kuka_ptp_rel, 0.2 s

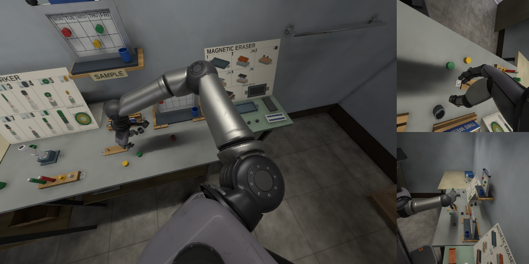R joints 103 28 63 92 -75 -53 -56, 510 -22 877, 33 -33 -89, -27 87 -42, 40, tips 12 13 105, 20 65 106, 5 66 106, -9 34 55. Torso joints 754. Base. Head -43 59. Camera 101 -48 1411, 38 -35 -86, -68 -74 0

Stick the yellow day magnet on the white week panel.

PTP_REL {A1 -5.07, A2 -3.49, A3 4.37, A4 -6.79, A5 9.04, A6 0.47, A7 -1.54}
GRIP(39.9)
